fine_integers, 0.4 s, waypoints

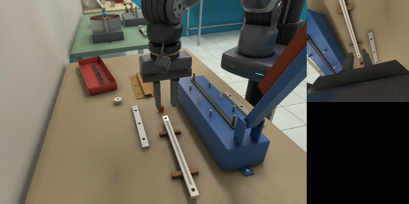R 675 71 113, 0 0 -100, 86 -50 0, 28. Base. Camera 983 391 399, -54 -65 -54, -74 67 -5
67541,7088,11295,27200,15633,-19,2796,0,0,0

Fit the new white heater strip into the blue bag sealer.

67830,9512,6295,27393,15328,-37,2796,-39,20,0
